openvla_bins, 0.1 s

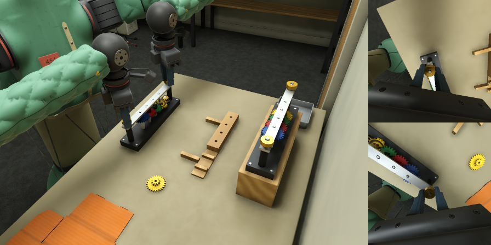R -162 -7 784, 4 75 66, 36 61 -71, 25. L -54 -143 932, 5 75 66, 52 55 -66, 25. Camera 606, -5 -75 -66

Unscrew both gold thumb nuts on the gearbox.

128 128 128 128 128 128 81 128 128 128 128 128 128 81
